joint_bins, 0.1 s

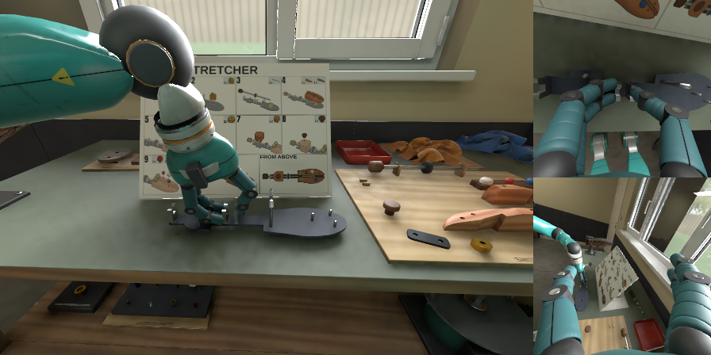R joints 42 60 34 84 -58 90 -151, 479 -389 449, 42 90 -7, 86 -38 34, 126, tips 0 -75 146, 12 74 147, -12 74 147. L joints 68 36 -58 104 -128 82 -18, 485 19 42, 27 -20 -94, -8 -98 18, 17, tips 0 19 145, 12 -14 146, -12 -16 145. Torso joints 458. Base. Head -7 28. Camera 197 -11 252, 88 -11 -46, -12 -99 0

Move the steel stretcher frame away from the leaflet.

128 128 128 128 128 128 128 255 128 128 128 128 128 128 128 128 128 127 127 127 128 127 127 128 5 128 128 128 128 128 128 128 128 128 128 128 128 128 128 128
